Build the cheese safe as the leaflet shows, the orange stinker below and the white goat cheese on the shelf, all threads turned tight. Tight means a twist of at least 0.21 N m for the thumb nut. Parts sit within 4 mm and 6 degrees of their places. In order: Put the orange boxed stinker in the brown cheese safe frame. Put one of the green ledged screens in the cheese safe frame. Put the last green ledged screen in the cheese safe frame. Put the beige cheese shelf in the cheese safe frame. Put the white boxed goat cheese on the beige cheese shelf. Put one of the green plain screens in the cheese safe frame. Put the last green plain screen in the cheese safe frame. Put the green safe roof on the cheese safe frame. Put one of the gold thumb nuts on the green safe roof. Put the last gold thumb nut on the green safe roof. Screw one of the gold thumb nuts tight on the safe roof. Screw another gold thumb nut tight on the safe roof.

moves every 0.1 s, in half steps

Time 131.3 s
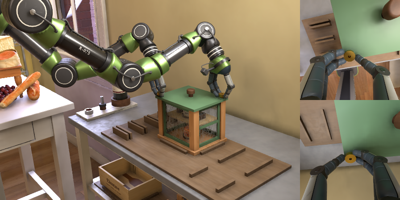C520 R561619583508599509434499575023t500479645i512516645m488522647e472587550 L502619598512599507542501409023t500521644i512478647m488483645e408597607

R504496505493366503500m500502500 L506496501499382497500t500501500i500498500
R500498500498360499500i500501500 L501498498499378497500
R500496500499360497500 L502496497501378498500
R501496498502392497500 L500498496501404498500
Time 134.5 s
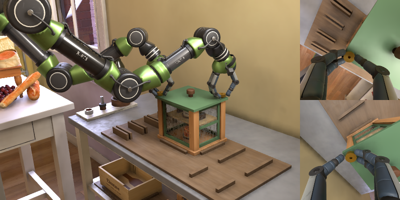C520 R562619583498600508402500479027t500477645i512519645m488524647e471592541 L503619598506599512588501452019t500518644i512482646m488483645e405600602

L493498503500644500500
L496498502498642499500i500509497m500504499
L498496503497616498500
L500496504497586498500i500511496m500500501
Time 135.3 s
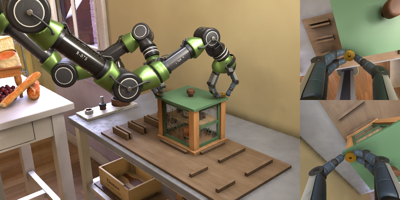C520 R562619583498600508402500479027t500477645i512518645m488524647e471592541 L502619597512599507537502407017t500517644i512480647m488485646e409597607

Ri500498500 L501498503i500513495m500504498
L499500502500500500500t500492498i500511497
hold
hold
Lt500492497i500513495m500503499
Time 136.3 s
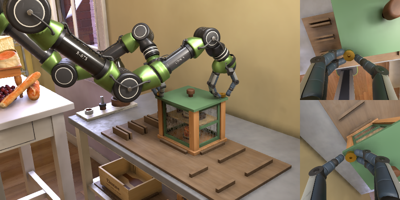C520 R562619583498600508402500479027t500477645i512518645m488524647e471592541 L502619598511599506540501408020t500519645i512478647m488484645e409597607

L509496508492420505500t500504500i500496500m500496500
L506496506493400503500i500497500
L502498501497392501500i500499500
L498498499500390500500m500500499
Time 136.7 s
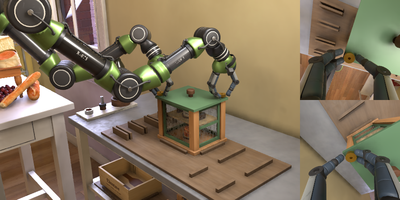C520 R562619583498600508402500479027t500477645i512519645m488524647e471592541 L503619599504600507582501443027t500522645i512475647m488480646e407598605

Ri500497499 L499498497501406498500
L500496500499440497500
hold
L497498501501492498500m500501500
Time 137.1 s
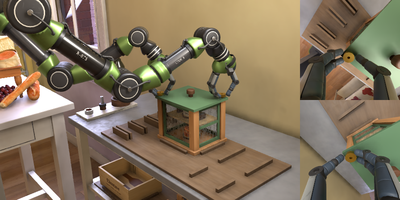C520 R562619583498600508402500479027t500477645i512518645m488524647e471592541 L504619598502600508597500474028t500522645i512475647m488479645e406599602

L497500501
Ri500497500 Lm500502500
Lt500498501i500504500m500498502
L497498501500504500500t500497501i500511500
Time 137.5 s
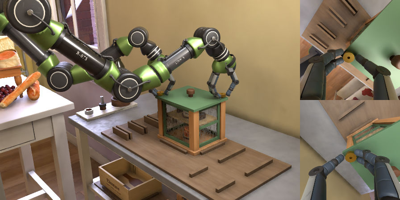C520 R562619583498600508402500479027t500477645i512518645m488524647e471592541 L503619598503600509597500474026t500521645i512477647m488478646e406599602

L497498501500506500500t500496501i500506500m500497501
L495500501500508500500t500495500i500506500
L495500501500508500500t500497499i500504498m500503499
L496500500500512500500t500491496i500510496m500509497
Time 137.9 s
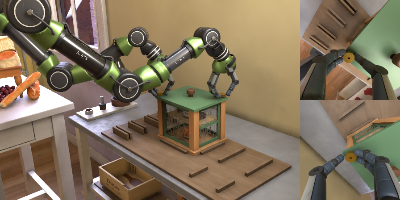C520 R562619583498600508402500479027t500477645i512518645m488524647e471592541 L503619598503600509595500470022t500519646i512482647m488477647e406599602

L496500500500518500500t500488495i500511496m500512497
Ri500497499 L496500500500530500500m500509498
L494498499500542500500t500486495i500513496m500509498
L496498500500550500500t500483493i500515495m500511497
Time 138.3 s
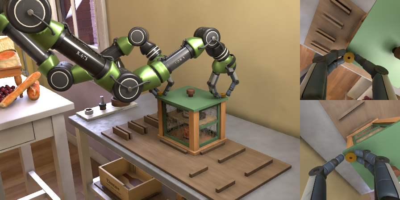C520 R562619583498600508402500479027t500477645i512518645m488524647e471592541 L503619598504600509589500454018t500518645i512482647m488482646e406599603

L496498500498550499500t500482492i500516494m500511496
L495498501498546499500t500480491i500518493m500512496
L495498501498542499500t500478489i500520492m500514495
L496498502500534500500t500476488i500522491m500515495
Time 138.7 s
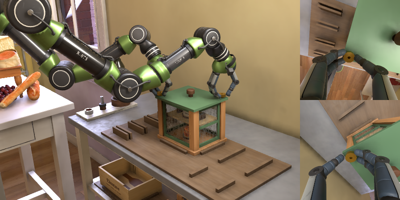C520 R562619583498600508402500479027t500477645i512518645m488524647e471592541 L503619598507600507574500433017t500517645i512482647m488483645e406599605

L496498502500526500500
L497498501500518500500
L496498502500516500500m500514494
L497498501500498500500
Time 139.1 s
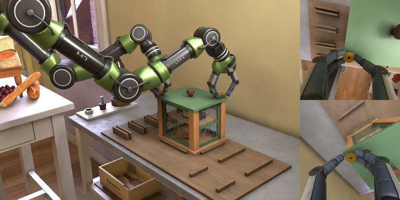C520 R562619583498600508402500479027t500477645i512518645m488524647e471592541 L503619598507600506566500425017t500517645i512482647m488483645e407598606

R497498501
hold
hold
hold
R497498501500504500500t500504500i500502501m500494499 Lt500479490i500520492m500513495
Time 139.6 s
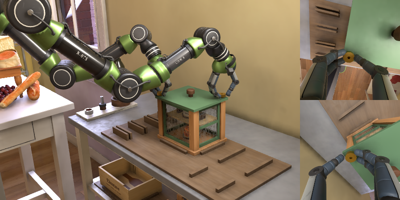C520 R562619583498600508402500479027t500477645i512518645m488524647e471592541 L503619598507600507569500428017t500517644i512482647m488483645e407598605

R497498501500508500500i500503502m500494500 Lt500484493i500515494m500509497
R496498502500508500500 Lt500488495i500512495m500506498
R495496501500508500500t500504501i500502501m500495500 Lt500491497i500510497m500504499
R495496501500512500500t500503499i500497499m500496498 Lt500492497i500509497m500503499
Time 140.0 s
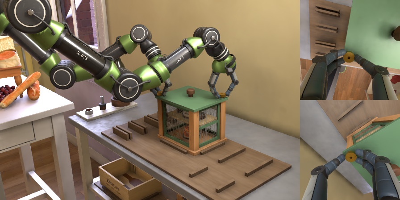C520 R562619584498600509401500484022t500481646i512521647m488519647e471592542 L503619598507600507569500428018t500517645i512482647m488482646e407598605

R495498501500520500500t500513495i500489497m500489496 Lt500493498
R496498500500532500500t500522489i500482493m500483493 Li500508498m500502500
R494498499500542500500t500524488i500481493m500482493 Lt500494498i500509497
R494496499498548499500t500524488i500481493m500481492
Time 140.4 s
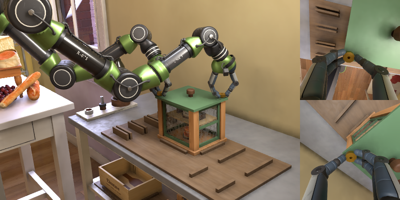C520 R562619583500600509400500502017t500483644i512517646m488517646e470592543 L503619598507600507569500428019t500518645i512482647m488482646e407598605

R495496501498550499500i500482493
R495496501498548499500 Li500508498m500502500
R495496501500544500500i500484494 Lt500495499
R497498501500496500500 Li500507498
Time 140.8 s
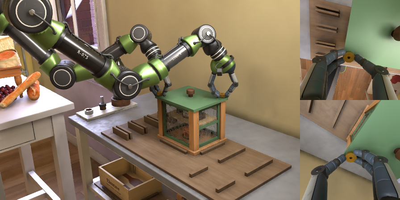C520 R562619583502600508404500527017t500483644i512516645m488518646e470591545 L503619598507600507569500428019t500518645i512481647m488481646e407598605

R497498501 Li500508497m500501499
hold
hold
hold
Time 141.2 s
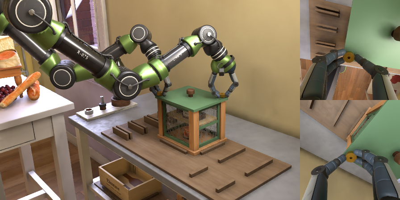C520 R562619583501600508401500517019t500482644i512518646m488519646e470591544 L503619598507600507569500428021t500519645i512481647m488481646e407598605

Rt500520491i500486495m500483494 Li500506499
Rt500509497i500494498m500493498 Lt500498499i500503499m500501500
R496496500t500499500i500501500m500501500 Lt500501500i500499500m500499500
Rt500498500i500502500m500502500 Lt500502500i500498500m500498500
Rt500497500i500503500m500503500 Lt500503500i500497500m500497500
Rt500497500i500504500m500504500 Lt500504500i500496500m500496500
Rt500495500i500505500m500505500 L496496500t500507500i500495499m500495500
Lt500507500m500497500
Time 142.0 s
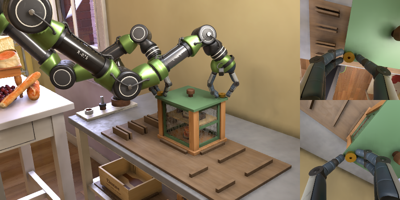C520 R562619583501600508401500517029t500477645i512522646m488523646e470591544 L503619598507600507569500428031t500524645i512476647m488476646e407598605

Rt500497501 Li500498500m500499501
Rt500498501i500502501 L497498501t500501500m500500501
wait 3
R497496501
R497494501 L497494501
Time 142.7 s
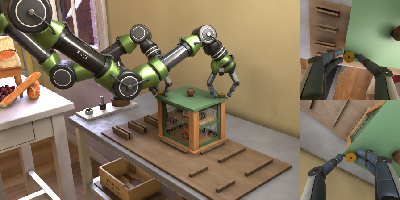C520 R562619583501600508401500517034t500474646i512525647m488525646e470591544 L503619598507600507569500428034t500526645i512475647m488475647e407598605

R497474498501502498500 L495478501
R495448490505504496500 L492458502501502498500
R490438452522518490500 L467448508507512485500
R480444406543532479500 L435448514516524470500
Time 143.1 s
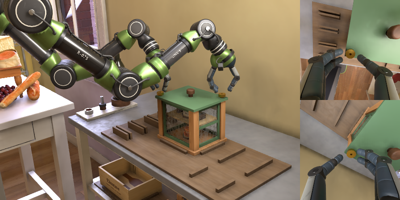C520 R562612580505599515403501523034t500474646i512525647m488525646e470592543 L501613599511599508567499425034t500526645i512475647m488475647e408598605

R472460366561544474500 L403460520524534454500
R466466348569550467500 L386468522529542445500
R467470344572552467500 L378476526531544442500
R468472349571552468500 L376480530531546442500
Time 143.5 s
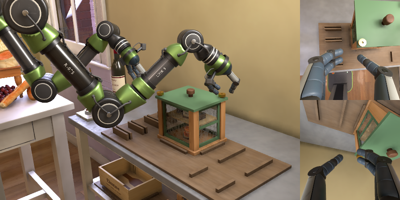C520 R558606555530583546414504550034t500474646i512525647m488525646e457606526 L484607602543588517546494412034t500526645i512475647m488475647e387611606

R477480388554540477500 L379482534531546442500
R486488438532522487500 L382482531530544443500
R495494478 L413486524524534456500
L449490514
